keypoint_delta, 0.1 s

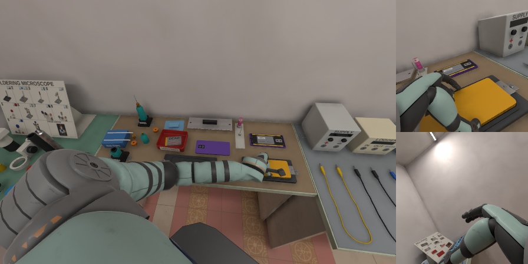R 472 500 -107, 55 -8 83, 76 -36 -54, 81, tips 13 -10 103, 18 89 104, 3 90 105. L 271 629 332, 54 84 -7, -13 0 -99, 44, tips 13 -2 101, 12 -80 100, 5 -38 53. Base. Head 37 45. Camera 658, -4 76 65, 100 5 0

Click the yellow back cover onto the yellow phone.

R500500500 L500501500499499495501500504t500503502i500499503m500501503 B500500500 E499500
